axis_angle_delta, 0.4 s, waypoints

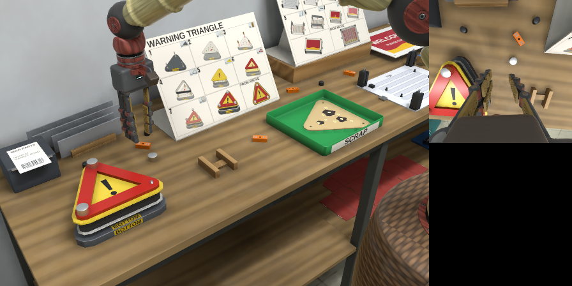R 733 275 125, -2 1 -100, 13 -99 -1, 38. Base. Camera -140 688 709, 67 -50 -55, -60 -80 -1

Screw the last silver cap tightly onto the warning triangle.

position: 2.6 -3.7 -4.4; rotation: -0.01 -0.01 1.00 6.0
base: 0.0 0.0 0.0
